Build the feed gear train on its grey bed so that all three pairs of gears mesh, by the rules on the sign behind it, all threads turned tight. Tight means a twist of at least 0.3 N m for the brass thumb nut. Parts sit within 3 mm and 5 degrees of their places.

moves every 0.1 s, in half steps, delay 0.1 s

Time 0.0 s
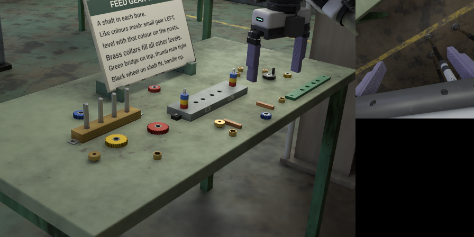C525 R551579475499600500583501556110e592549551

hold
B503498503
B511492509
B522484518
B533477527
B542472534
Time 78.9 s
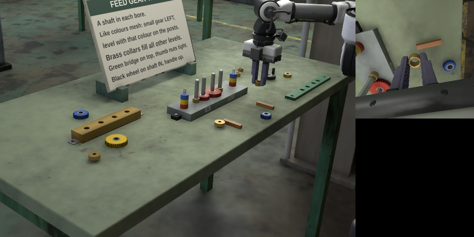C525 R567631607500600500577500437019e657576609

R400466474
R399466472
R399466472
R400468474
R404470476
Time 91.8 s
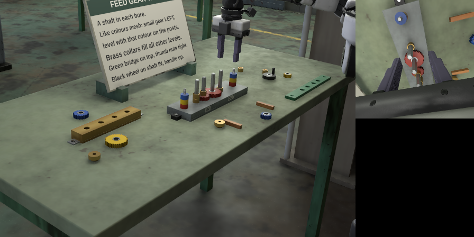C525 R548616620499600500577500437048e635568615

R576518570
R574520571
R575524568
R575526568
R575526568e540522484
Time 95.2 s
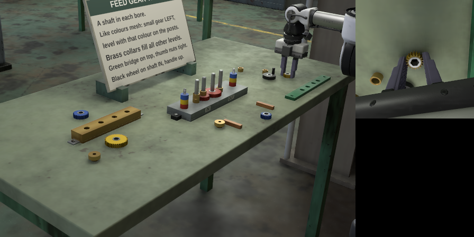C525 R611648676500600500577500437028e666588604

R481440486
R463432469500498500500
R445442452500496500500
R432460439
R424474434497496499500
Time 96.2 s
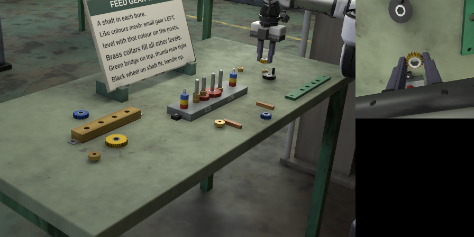C525 R580627650501600501581500441028e660577608

R422480434500496500500
R423480436500496500500
R424482434500496500500
R424482434498496501500
R423480436498496501500
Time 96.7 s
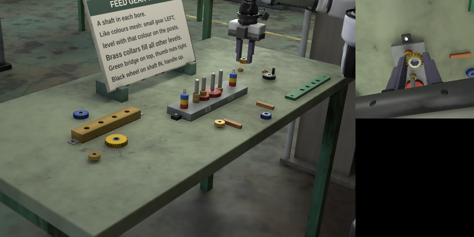C525 R559622632500600501583500444028e648573613

R423480436500496500500
R426482436500494500500e429490515
R429486438e429494512
R445498452
R463508469500498500500
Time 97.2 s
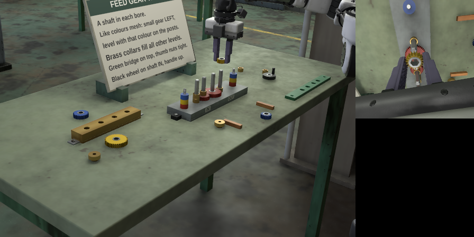C525 R539618615500600500585500447028e630570617

R481506486
hold
hold
R496512491498500501505
R491524482
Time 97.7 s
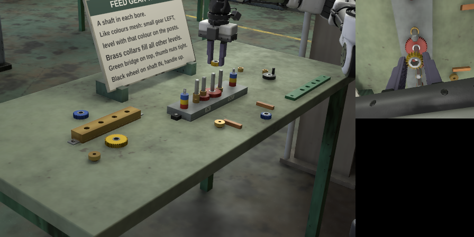C525 R535619612500600500585500448028e625570617

R493524485
R496520493
R498520497
R499524498
R500536500
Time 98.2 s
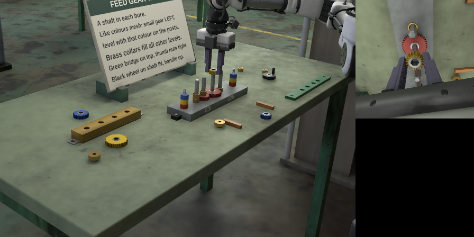C525 R534625610500600500585500448029e623573618

R501548502
R500548500501502502500
R500540500
R500530500500500500500
R500524500
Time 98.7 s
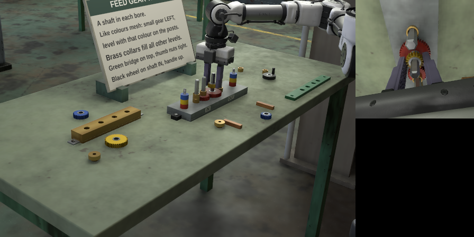C525 R534637610499600500585501447029e624578618

hold
hold
R500502500
hold
R500502500500500500512
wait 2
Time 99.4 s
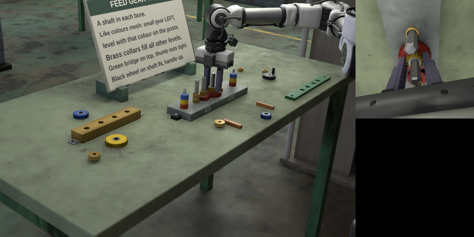C525 R534639610500600500585500447029e624580618

hold
R500496500
R500478500
R500454500
R500426500
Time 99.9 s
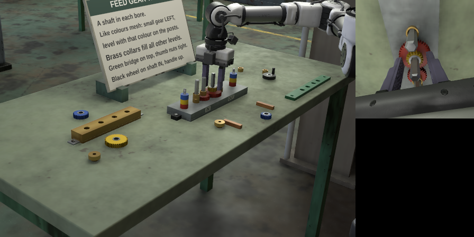C525 R534636610500600500585500447041e624579618

R494410494500500500537
R477416472
R456436447500502500500
R440466432500504500500
R432490425499504498500
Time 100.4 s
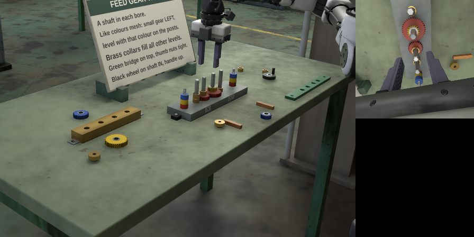C525 R527616602499600500584501446046e618568617

R430506421499504498500
R429512420500504500500e410506486
R429516420501504502500
R432520420500504500500
R431524423500504500500
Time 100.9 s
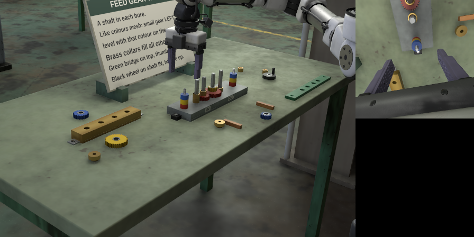C525 R508618580500600500582500443078e594567614

R431526423500504500500
R431528423499504503500
R433530422499504503500
R433532422500504500500
R431530423500504500500
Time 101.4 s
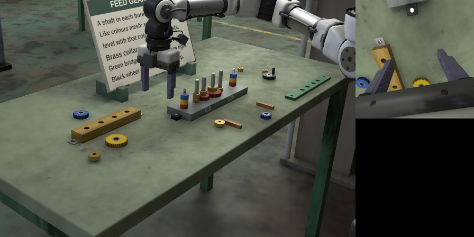C525 R489626559500600500580500440078e571569604

R431532423
R433530422499504503500
R434532423
R437532429500504500500
R452532448
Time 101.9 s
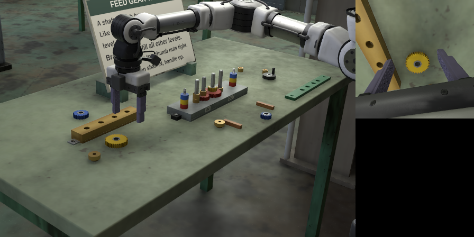C525 R471635538500600500578500437078e550573587

R468528466
R486518485
hold
hold
hold
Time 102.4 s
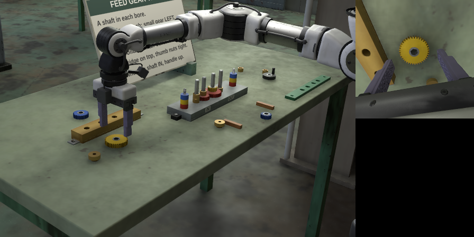C525 R465640532500600500577500437078e542577577

R501516502
R502534503
R502542503
R501538502499502503460
R500524500499502503460
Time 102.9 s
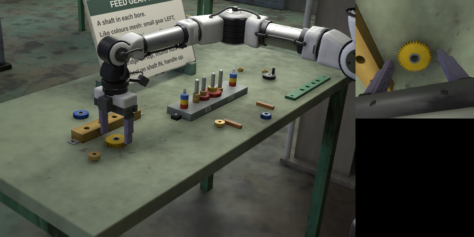C525 R465646532500600500577500437078e542580578

R499510503500500500460
R500502500500500500460
R500500500500500500460
R500500500500500500490
R500500500500500500490
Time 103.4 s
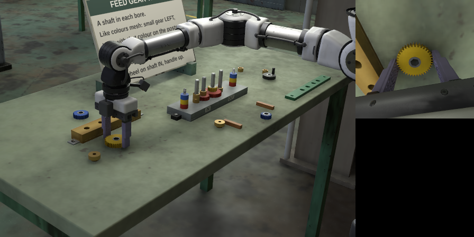C525 R465649532499600500577501436060e543581579

R500500500500500500490
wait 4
R501480502
R507460507500498500500
R524444530500496500500
R544442553500492500500
R556448569500490500500
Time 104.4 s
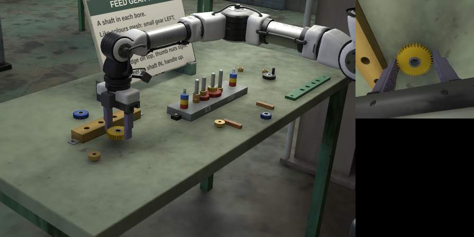C525 R468642535499600500578501437060e545577582

R562458574501490497500
R563464576501488497500
R564466578500488500500e572490561
R564466578500488500500
R564466578500490500500
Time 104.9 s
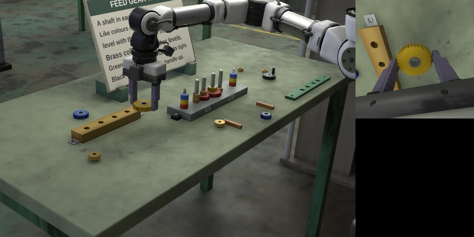C525 R484630555499600500584501446060e563571599

R564466578500490500500
R563466579499488498500
R561466577499488498500
R563468576502490499500
R563468576502488499500
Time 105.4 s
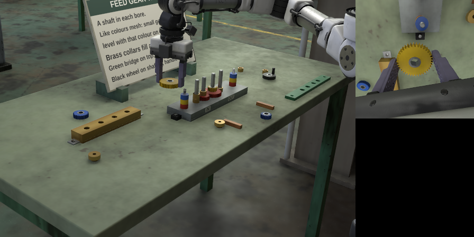C525 R501621576499600499589500455060e585568611

R564470578500488500500
R565472579500490500500
R565476579500490500500
R563480579499488498500
R565484579501488497500
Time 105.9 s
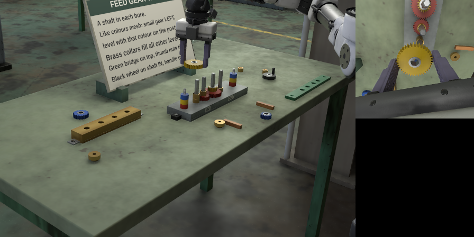C525 R519614597499600500593501464060e607566616

R565486579502488499500
R565492579500488500500
R563504579500490500500
R557518570500490500500
R538532547
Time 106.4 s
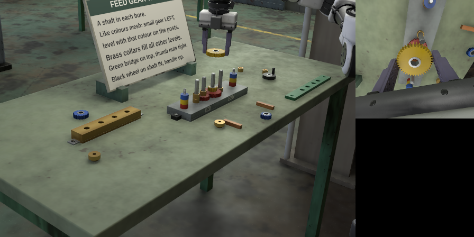C525 R537612619500600500597500475060e626568617

R519538521
R504524507502498499500
R501506502
R500498500500500500500
hold
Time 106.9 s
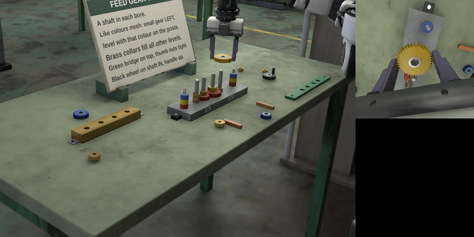C525 R542618625500600500598500479060e631572617

R500500496500500500505
R497508481
R494516466
R493518464
R493518471
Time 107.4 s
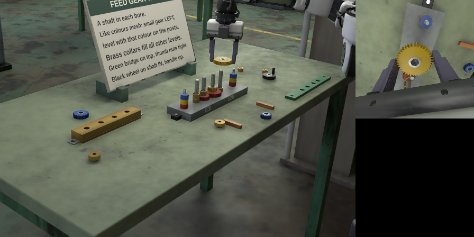C525 R542620622500600500598500479060e631572617

R495518484
R498520494498502501500
R502530499498504501500
R500540500500506500500
R498544501500508500500
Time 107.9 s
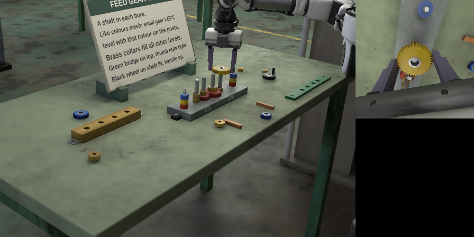C525 R541627618500600499597500477060e631576617

R500542500500508500500
R500524500500506500500
R500506500
hold
hold
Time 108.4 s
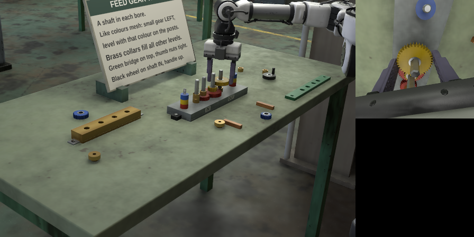C525 R541635618500600500596500472060e631579617

hold
R500500500500498500500
R500506500
R500512500
R500514500
R500514500
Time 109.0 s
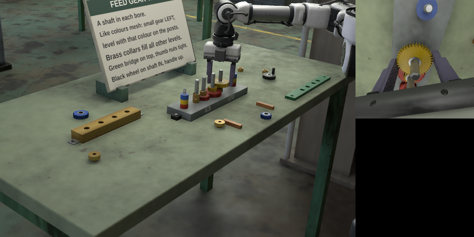C525 R541637618500600499596500473060e631580617

R500508500
hold
hold
R502502499500500500512
hold
hold
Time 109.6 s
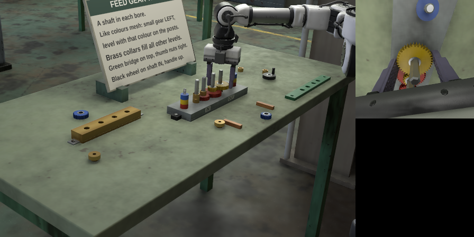C525 R541639618500600500596500473060e631581617

hold
hold
R500500500
R500486500e500502500
R500466500
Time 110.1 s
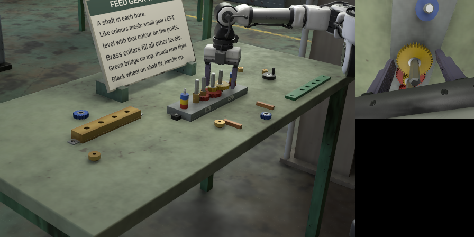C525 R541639618500600500596500473072e631581617

R503442508500500500495
R507418519
R515422542500502500500
R528450573500504500495
R536482593500506500500
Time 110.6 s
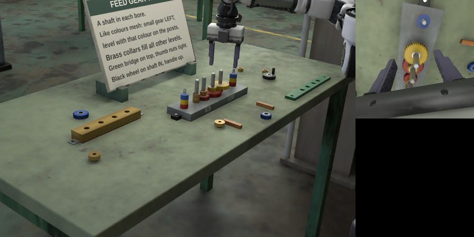C525 R543622624500600500596500472063e632574617

R539500601500506500495
R539512601502506499500
R538518599503506501495
R538524599501506502500
R538530599500508500495
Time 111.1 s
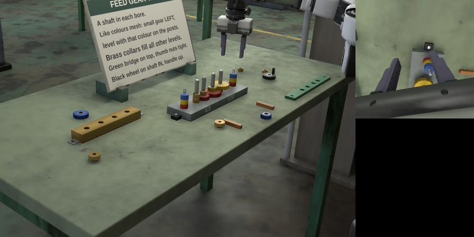C525 R554623651500600500594500466053e636575616

R535534599502508499500
R535536599502506499495
R536538596501506502500
R535540594503506501495
R529540579502504499500
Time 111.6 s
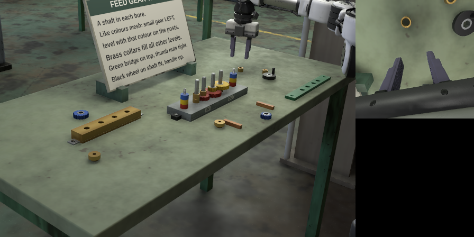C525 R565633678499600499592500460038e632579617

R519538555502502499500
R511528531503502501500
R503514512
hold
hold
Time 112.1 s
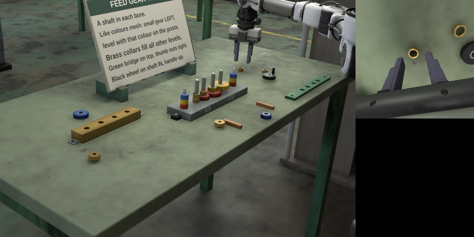C525 R569640688500600500591500459038e626583618

hold
hold
R498516501
R497534502
R496542500
R499538498500500500462
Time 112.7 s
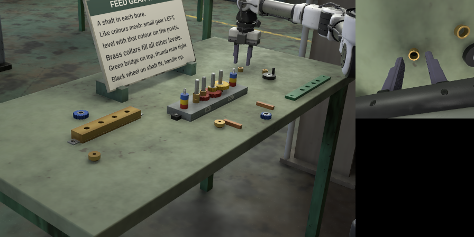C525 R568643688500600500591500459038e625584618

R500522500
R501508502
R500502500
hold
hold
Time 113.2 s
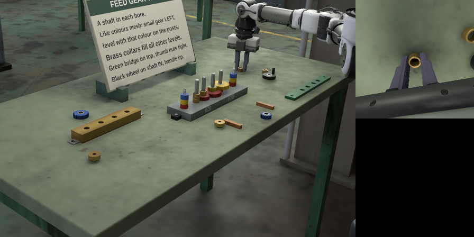C525 R568649688500600500591500459020e625587618

hold
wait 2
R499480498
R494456494
R474444471500504500500
R453446445499506498500
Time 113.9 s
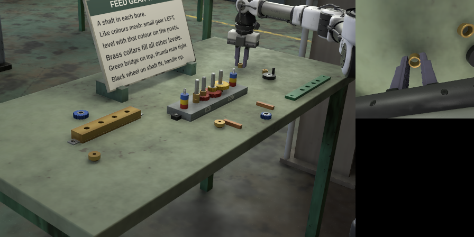C525 R567643687500600500591500458019e625585618

R446456423499508498500
R452464410498510501500
R459470403498510501500e522492498
R461470402498510501500e518496498
R461470399497510499500
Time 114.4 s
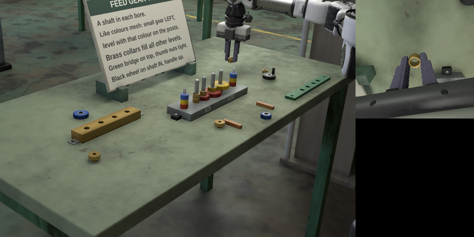C525 R554632665500600501587500451019e630579617

R466470398497510499500
R467472397500508500500
R467470397500508500500
R467470397497510499500
R466470398497510499500
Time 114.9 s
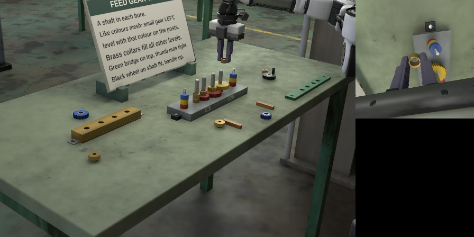C525 R544624637500600501582500443019e632575617

R467470400497508499500
R467474405500508500500
R475488424500508500500
R484500449
R491504475
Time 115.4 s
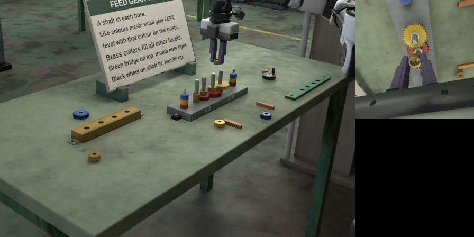C525 R536618613500600500578500437019e626570617

hold
hold
hold
R494514494500502500505
R491526489
R492528491500500500500
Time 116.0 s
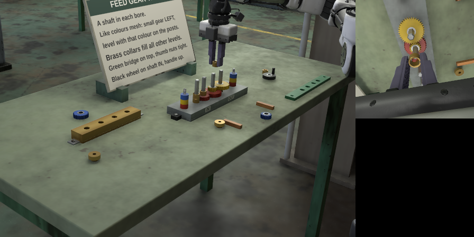C525 R535619611500600500577500436019e624571617

R495522496
R499524498
R500532500
R501538502
R500540500
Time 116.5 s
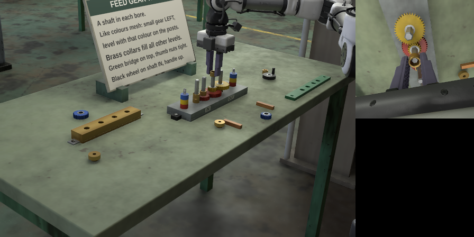C525 R534627610500600500577500436020e623574618

R500536500
R499526498
R500514500
hold
hold
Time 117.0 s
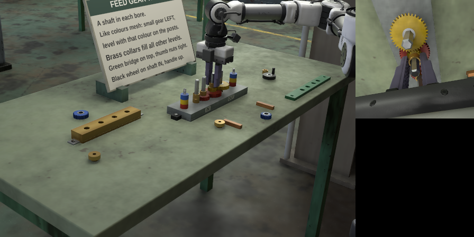C525 R534635610500600500577500436020e624578618

R500502500500500500513
hold
hold
hold
hold
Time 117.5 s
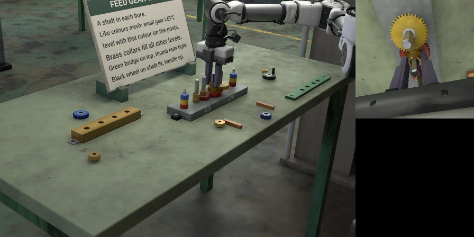C525 R534635610500600500577500436028e624578618

hold
R500486500
R500466500e497490499
R511446514500500500506
R528438537
